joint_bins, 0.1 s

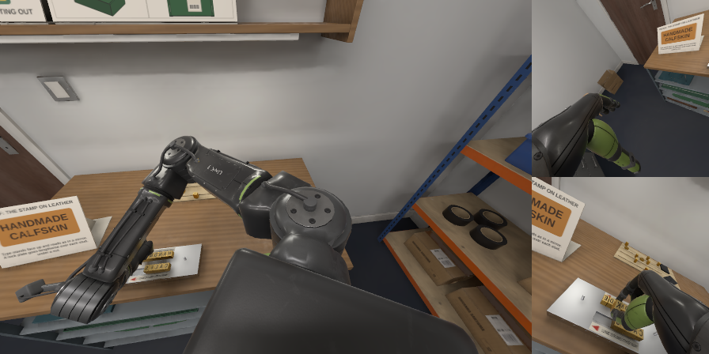R joints 85 24 -110 110 46 -108 155, 474 -152 77, 26 -6 -96, 44 -88 17, 5, tips 15 33 124, 16 61 125, 6 45 62, -10 44 55, -22 42 51. L joints 100 84 -53 124 93 -100 39, 351 353 384, 0 0 -100, -100 0 0, 96, tips 15 12 123, 21 -106 124, 4 -106 125, -13 -107 122, -28 -104 102. Torso joints 420. Base. Head -70 42. Camera 51 -76 596, 25 -70 -67, -94 -34 0

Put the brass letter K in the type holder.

125 125 126 125 125 128 130 0 128 128 128 128 128 128 128 128 128 128 128 128 128 128 128 128 128 128 128 128 128 128 255 128 128 128 128 128 128 128 128 128 128 128 128 128 128 128 128 128 128 128 128 128
